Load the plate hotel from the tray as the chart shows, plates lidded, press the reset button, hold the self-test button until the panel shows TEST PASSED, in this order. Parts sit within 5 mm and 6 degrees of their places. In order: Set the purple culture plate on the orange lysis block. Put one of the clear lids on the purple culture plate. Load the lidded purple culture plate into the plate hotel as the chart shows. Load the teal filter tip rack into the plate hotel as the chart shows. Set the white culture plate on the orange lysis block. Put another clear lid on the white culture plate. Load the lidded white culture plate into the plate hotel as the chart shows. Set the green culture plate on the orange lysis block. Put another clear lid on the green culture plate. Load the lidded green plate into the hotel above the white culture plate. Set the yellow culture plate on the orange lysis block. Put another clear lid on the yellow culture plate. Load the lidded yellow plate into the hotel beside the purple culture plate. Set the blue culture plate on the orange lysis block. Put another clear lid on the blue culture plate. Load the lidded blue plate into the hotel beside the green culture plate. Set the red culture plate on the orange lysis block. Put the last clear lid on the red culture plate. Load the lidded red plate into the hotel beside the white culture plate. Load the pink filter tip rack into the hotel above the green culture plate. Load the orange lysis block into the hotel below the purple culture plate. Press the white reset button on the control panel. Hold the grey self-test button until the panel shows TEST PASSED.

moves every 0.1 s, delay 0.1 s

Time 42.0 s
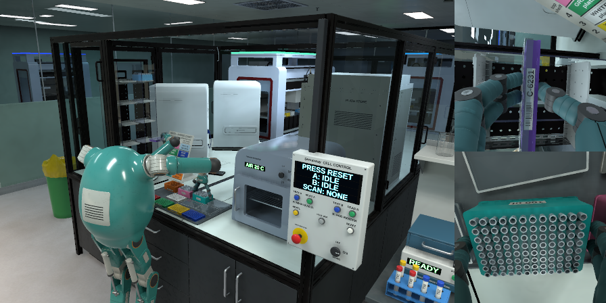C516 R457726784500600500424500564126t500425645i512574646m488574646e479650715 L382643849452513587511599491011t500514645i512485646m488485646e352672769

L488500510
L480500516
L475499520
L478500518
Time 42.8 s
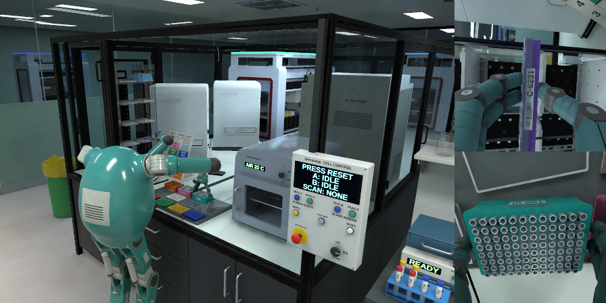C516 R457726784500600500424500564126t500425645i512574646m488574646e479650714 L370643859452513587511599491011t500514645i512485646m488485646e345675774

hold
L499500501
L494502505
L487504511
R500500500 L481507517501500501500
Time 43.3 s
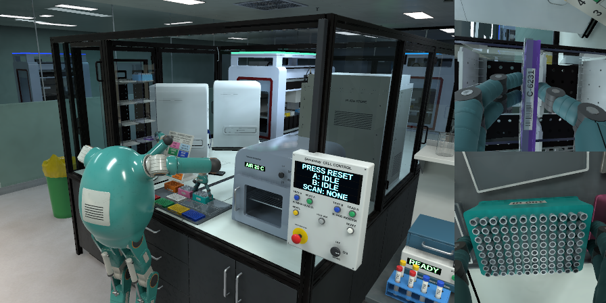C516 R457726784500600500424500564126t500425645i512574646m488574646e479650714 L368643860452513587511599491011t500514645i512485646m488485646e344675774

L476508520
L475509520
L478509519501501501500
L486508513
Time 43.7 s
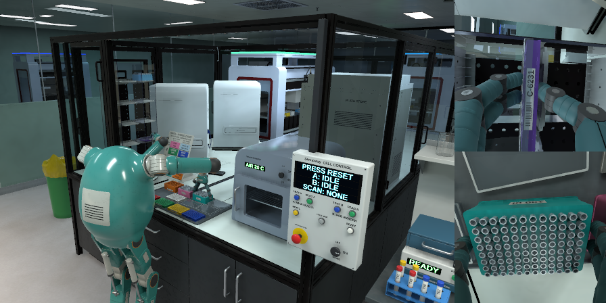C516 R457726784500600500424500564126t500425645i512574646m488574646e479650714 L358647869452512587510599492011t500514645i512485646m488485646e338679777

L492507507
L497504502
hold
L500500500
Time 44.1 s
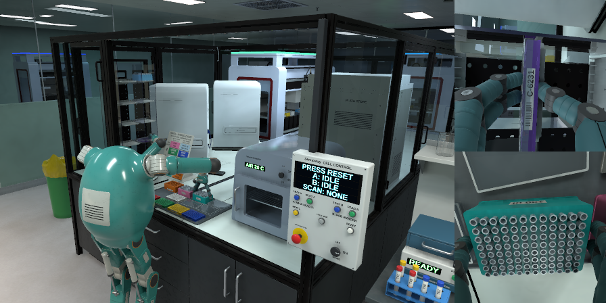C516 R457726784500600500424500564126t500425645i512574646m488574646e479650714 L355650872453511587509599492011t500514645i512485646m488485646e334681778

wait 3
L501500500
hold
hold
L500500500
hold
hold
L500501500t500492497i500508498m500508498
Lt500499500i500501500m500501500
L500501500t500502500i500499500m500499500
